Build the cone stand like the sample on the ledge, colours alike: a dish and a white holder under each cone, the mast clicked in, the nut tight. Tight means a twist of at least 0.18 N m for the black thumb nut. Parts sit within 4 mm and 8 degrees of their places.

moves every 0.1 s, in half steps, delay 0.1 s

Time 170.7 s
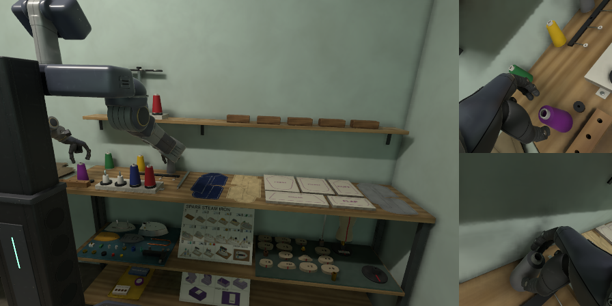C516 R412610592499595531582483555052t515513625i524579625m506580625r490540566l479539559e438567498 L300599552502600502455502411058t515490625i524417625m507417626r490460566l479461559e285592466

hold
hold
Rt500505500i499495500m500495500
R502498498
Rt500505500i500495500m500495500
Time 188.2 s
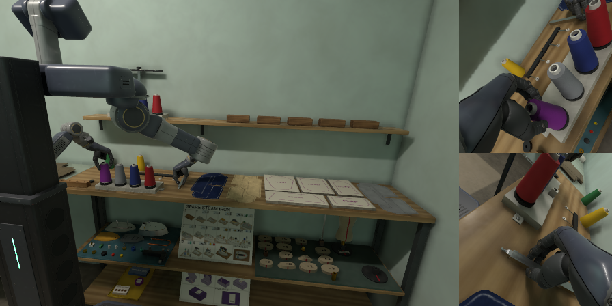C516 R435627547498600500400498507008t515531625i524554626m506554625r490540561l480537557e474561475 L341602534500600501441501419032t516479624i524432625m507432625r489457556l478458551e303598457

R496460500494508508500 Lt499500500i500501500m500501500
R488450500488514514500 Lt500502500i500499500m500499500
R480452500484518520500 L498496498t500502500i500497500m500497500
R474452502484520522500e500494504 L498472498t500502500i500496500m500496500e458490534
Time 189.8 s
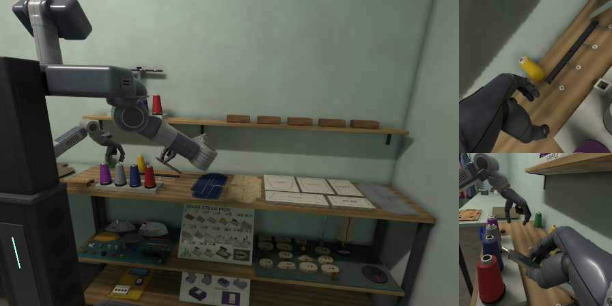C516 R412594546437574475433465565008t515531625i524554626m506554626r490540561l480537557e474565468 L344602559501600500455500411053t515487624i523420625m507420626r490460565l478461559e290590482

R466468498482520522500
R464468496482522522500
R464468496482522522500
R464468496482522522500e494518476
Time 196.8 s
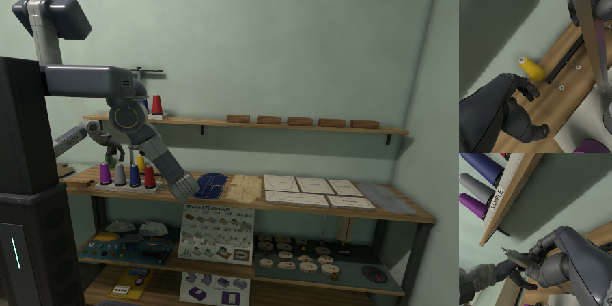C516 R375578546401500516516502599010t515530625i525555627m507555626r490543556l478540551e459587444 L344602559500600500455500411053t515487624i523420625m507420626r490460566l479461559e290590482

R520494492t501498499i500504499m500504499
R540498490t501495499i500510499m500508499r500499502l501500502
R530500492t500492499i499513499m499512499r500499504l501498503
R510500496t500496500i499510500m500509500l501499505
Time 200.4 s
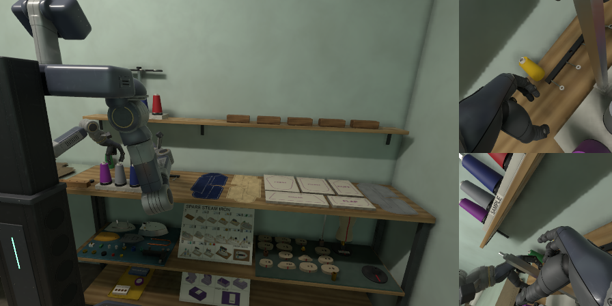C516 R381577545401500516516502599071t515488623i515605624m506544575r490540566l478539559e439596435 L344603558500600500455500411053t515487624i523420625m507420626r490460566l479461559e290590482

R510528522496498470500t500515498i500484496e546488536 L450526480502532498500t500495500m500505500
R512530528496498466500t500511493i500487487 L442530478502536498500i500501500m500502500
R512528528496500466500t500511485i501489485 L442530478500536500500t501488498i500505499m500506498r500500499l500500499
R512530526496500466500t501510485i501490488 L444530478500536500500t500499500i500501500m500501500r500500501l500500501
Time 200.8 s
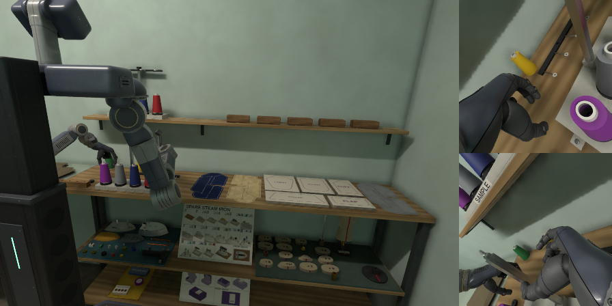C516 R383584550404523514515502599041t515507620i515582616m506544575r490540566l478539559e444594442 L333608555501600501435501424042t515482625i523424625m506425625r490460566l479461559e289592473

R510530528496500466500t501511489i501490495 L444532478500536500500l500500501
R508530528496500466500t500505497i500501500 L444532478500536500500m500497501r500500501l500500501
R510530526496500466500t500511497i501492497m500500498r500500499l501500499 L446534480502538500500t500502500
R510530526496500466500t500502499i500497499m500500499r500500501l501500500e530470550 L450540482502538500500
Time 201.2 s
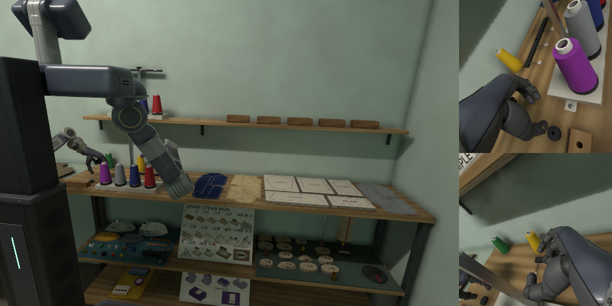C516 R385592556413547513515501599025t516519608i516574609m506544575r490540566l478539559e454589452 L321615550502600500417502444040t515481624i523426625m506426625r490460566l479461560e286593468

R510532526496498466500t501503499 L460536484500530500500
R508532526496498466500t501500500m500500501r500500501l500500501 L480520490500516500500
R508532526496500466500t501506498i502491497m500500499r500500498l500500499
R508532526496500466500t500500499i500501500m500500501r500500499l500499500 L500498498
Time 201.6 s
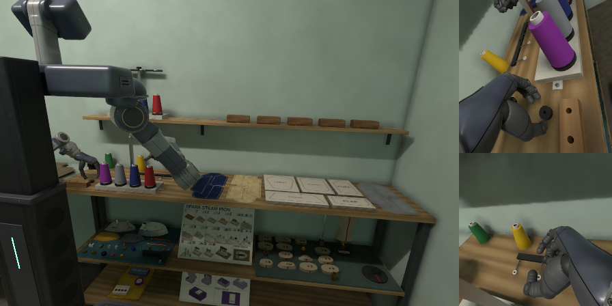C516 R387599562425566510514500599019t517523607i517570607m506544574r490540566l479539560e459583462 L314621548502600501408503460040t515481624i523425625m506425625r490460566l479461560e284592467

R508532526496500466500t500499500i500502501
R508534526496500466500r500500501l500500501
R508534526496500466500
R508534526496498464500e492470554
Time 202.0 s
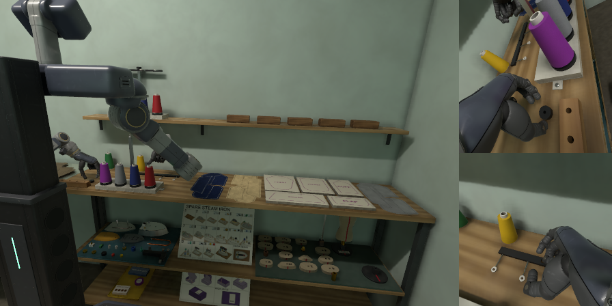C516 R390608569447585507513500599019t517523606i517570608m506544575r490540566l479539560e459578473 L314621548502600501408502460040t515481624i523425625m506425625r490460566l479461560e284592467

R506534526496498466500e488468554
R506534524496500466500
R506536524496500466500
R506538524496498466500 L500500498
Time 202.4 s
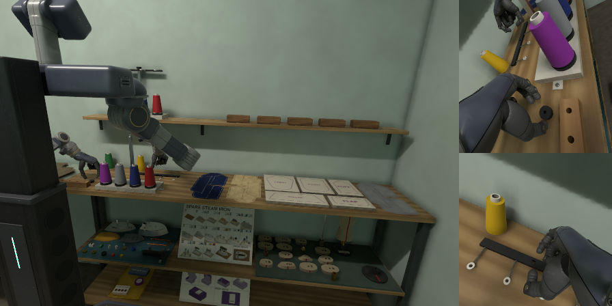C516 R393617575471596504512500599019t517523606i517570608m506544575r490540566l479539560e456572484 L314621548502600501408502460040t515481624i523425625m506425625r490460566l479461560e284592467

R504538522496498466500
R504538520496500466500
R504532514498500470500
R502516508
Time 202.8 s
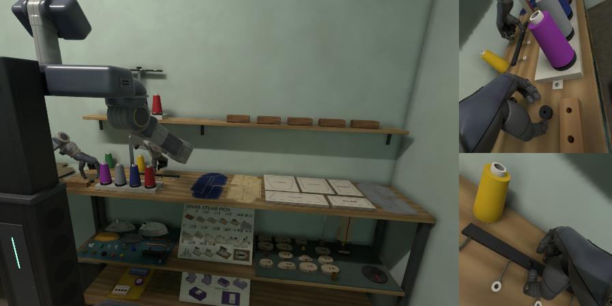C516 R394626580496600500512500599019t517523606i517570608m506544575r490540566l479539560e448568493 L314622548502600501408502460040t515481624i523425625m506425625r490460566l479461560e284592467

R500504500500500496500
hold
hold
hold
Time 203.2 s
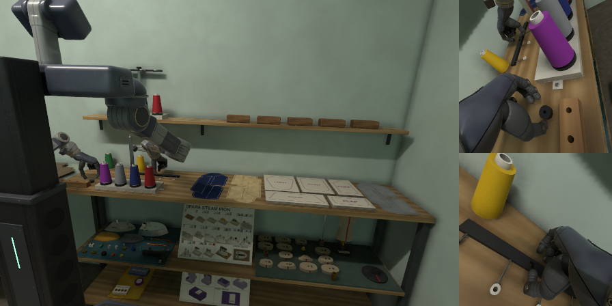C516 R395627581500600500511500599019t517523606i517570608m506544575r490540566l479539560e445567496 L314621548502600501408502460040t515481624i523425625m506425625r490460566l479461560e284592467

R504516496
R504532494e498506496
R504524494
R502504498500498502500
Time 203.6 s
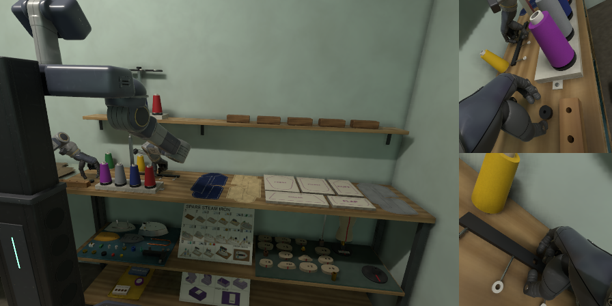C516 R395631580500600500511500599019t517523606i517570608m506544575r490540566l479539560e445568495 L314622548502600501408502460040t515481624i523425625m506425625r490460566l479461560e284592467

R502498498
R502498498500500500500
Rt500504500i500496500
Rt500505500i500495500
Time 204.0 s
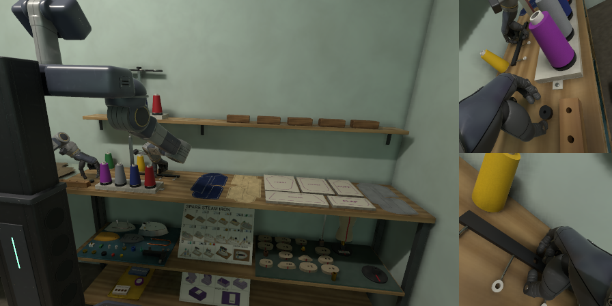C516 R395631580500600500511500599019t517523606i517570608m506544575r490540566l479539560e445568495 L314621548502600501408502460040t515481624i523425625m506425625r490460566l479461560e284592467

R500498498i500495500
Rt501503500i501495500
Ri501495500
Rt501502500i501495500
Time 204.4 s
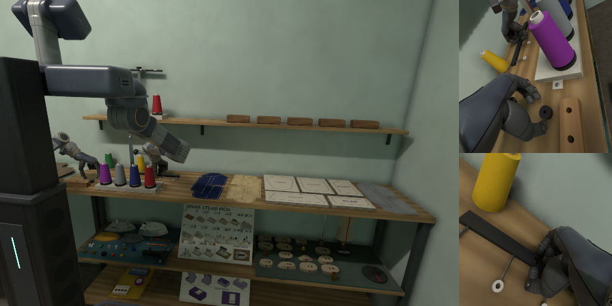C516 R395631580500600500511500599012t517528606i517565608m506544574r490540566l479539560e445568495 L314622548502600501408502460040t515481624i523425625m506425625r490460566l479461560e284592467

Rt500499500i500499499
Rt500503498i501496497m500500499r500500499l500500499
Rt500508496i501492495m500500497r500500497l501500497
Rt501512495i502489494
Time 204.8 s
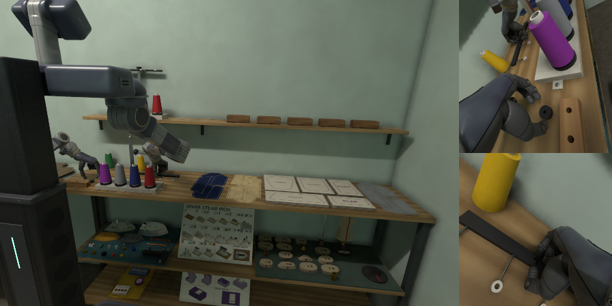C516 R395631580500600500511500599009t518529606i518562607m506544574r490540566l479539559e445568495 L314622548502600501408502460040t515481624i523425625m506425625r490460566l479461560e284592467

Rt501510496m500500497r500500497
Rt501512495i502487494m500500497r500500497l501500497
Rm500500497
Rm500500497r500500497
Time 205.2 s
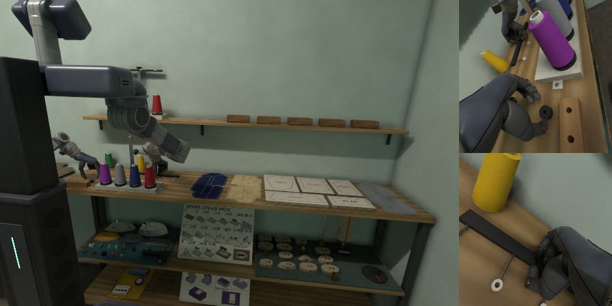C516 R395631580500600500511500599008t518530606i518563608m506544570r490540562l479539556e445568495 L314622548502600501408502460040t515481624i523425625m506425625r490460566l479461560e284592467

Rm500500497r500500497l500500498
hold
Rm500500497r500501497l500500498
hold
Rt500509495i502488494m501500497l500501499
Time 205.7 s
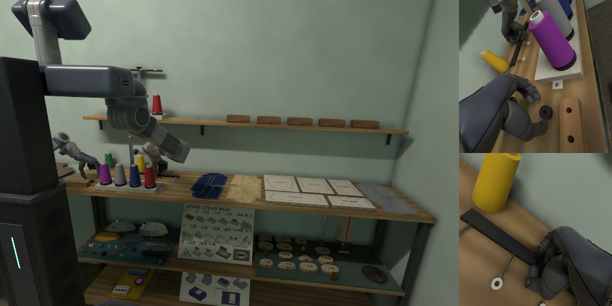C516 R395631580500600500511500599008t518530606i518563608m506544566r491540559l479539553e445568495 L314622548502600501408502460040t515481624i523425625m506425625r490460566l479461560e284592467

Rt500505497i502492496r499501499l500501499
Rt499504498i501493497m500501498
Rl501499502
Rr500501499
Rt500504498
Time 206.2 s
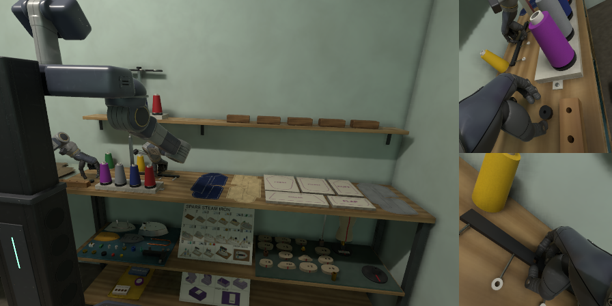C516 R395631580500600500511500599009t518530606i518563608m506545563r490541557l479540552e445568495 L314622548502600501408502460040t515481624i523425625m506425625r490460566l479461560e284592467

Rl501499501
hold
hold
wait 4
R498472496
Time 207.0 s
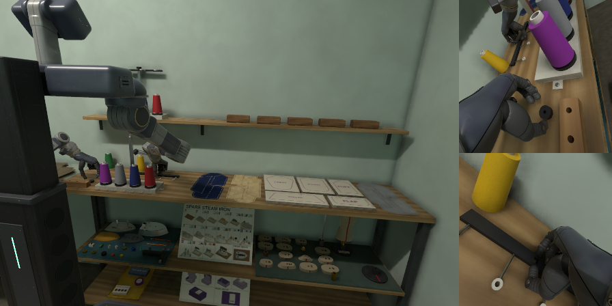C516 R395631580500600500511500599009t518530606i518563608m506545563r490542557l479538554e445568495 L314622548502600501408502460040t515481624i523425625m506425625r490460566l479461560e284592467

R492442492
R484418484500502500500
R476406476e510472514
R472400472500502500500e508466520
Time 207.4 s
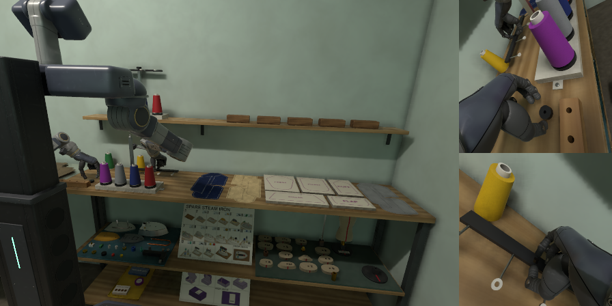C516 R394623579500600500511500599009t518530607i518563608m506545563r490542557l479538554e447566496 L314622548502600501408502460040t515481624i523425625m506425625r490460566l479461560e284592467

R470400470500502500500e502466522
R468400466500502500500e496466522
R468400466500502500500e492462524
R470400464e488460526
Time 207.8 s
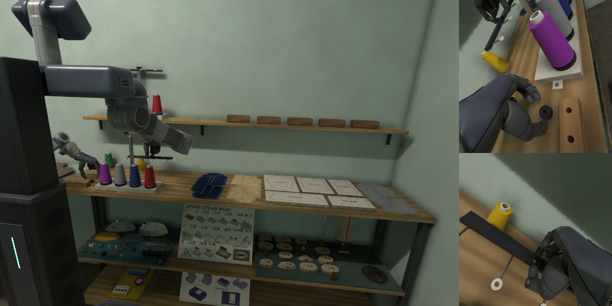C516 R387599572500600501513499599009t518530607i518563608m506545563r490542557l479538554e448558500 L314621548502600501408502460040t515481624i523425625m506425625r490460566l479461560e284592467

R472400464498502500500e488458526
R474400464e482454528
R478400462498500500500e484454524
R484404454498498500500e488456520
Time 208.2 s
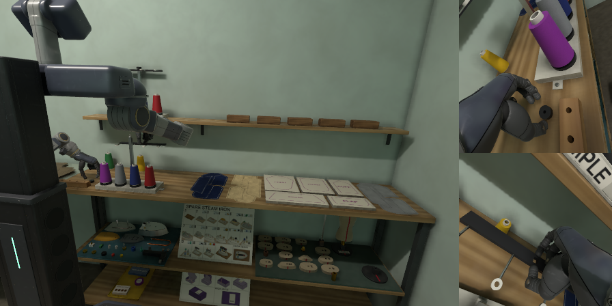C516 R381578565500600500514500599009t518530607i518563608m506545563r490542557l479538554e445549505 L314622548502600501408502460040t515481624i523425625m506425625r490460566l479461560e284592467

R486414442498496500500e494464514
R479448424500496500500e488480510
R469480418502496500500e488486508
R478498444e490486506
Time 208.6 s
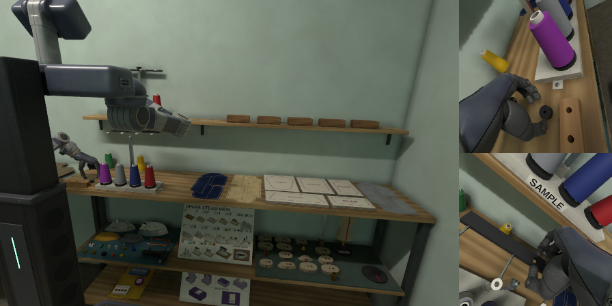C516 R376561552500600500512500599009t518530607i518563608m506545563r490542557l479538554e443542509 L314621548502600501408502460040t515481624i523425625m506425625r490460566l479461560e284592467

R492500480
hold
R502500500498500500500
R502500498498498500500
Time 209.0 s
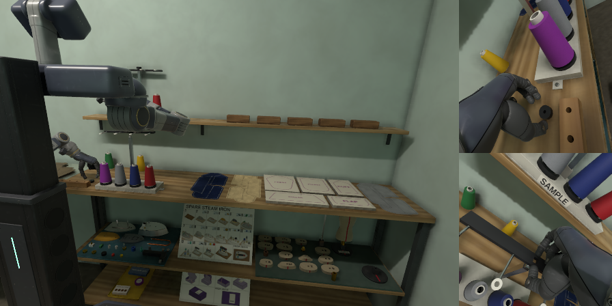C516 R373560546500600501511499599009t518530607i518563608m506545563r490542557l479538554e442540509 L314622548502600501408502460040t515481624i523425625m506425625r490460566l479461560e284592467

R502504494498494504500
R504508494498488506500
R504508496500490506500
R504508498
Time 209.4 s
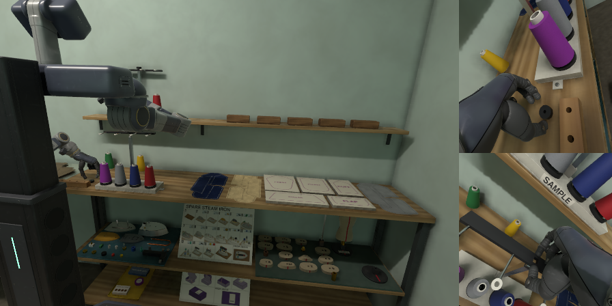C516 R373561545498600499508501600009t518530607i518563608m506545563r490542557l479538554e444542508 L314622548502600501408502460040t515481624i523425625m506425625r490460566l479461560e284592467

R502510498
R500510498
R500510496
R502510496
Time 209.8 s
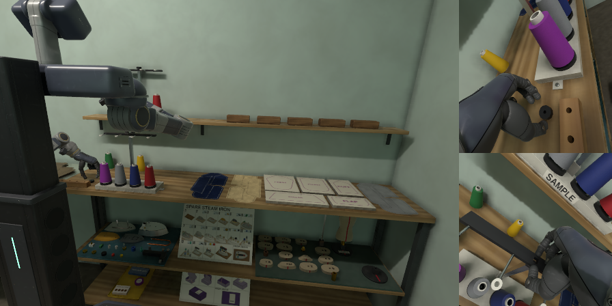C516 R374563545496600499505501600009t518530607i518563608m506545563r490542557l479538554e445544507 L314622548502600501408502460040t515481624i523425625m506425625r490460566l479461560e284592467

R502510498
R502510498
R502510498
R500510498
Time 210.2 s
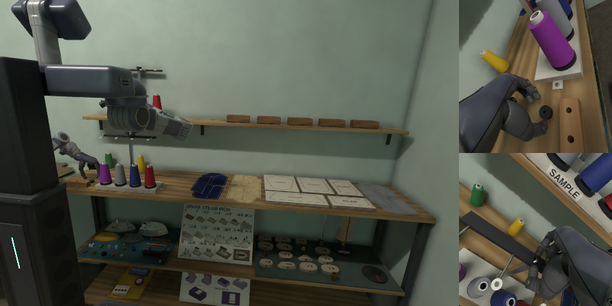C516 R374566545496600499505501600009t518530607i518563608m506545563r490542557l479538554e446546506 L314622548502600501408502460040t515481624i523425625m506425625r490460566l479461560e284592467

hold
hold
L504520496500500502500t500496500i500503500m500504500
L506538494t500495500i500504500m500505500
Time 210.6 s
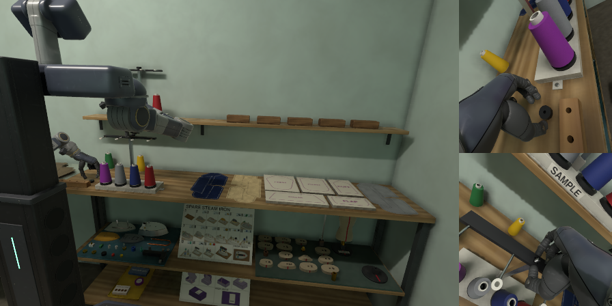C516 R374567545496600499505501600009t518530606i518563608m506545563r490542557l479538554e446546506 L314621548502600501408502460040t515481624i523425625m506425625r490460566l479461560e284592467

L504528496i500504500m500505500
Lt500496500i500504500m500505500
Lt500496500i500504500m500505500
Li500504500m500505500
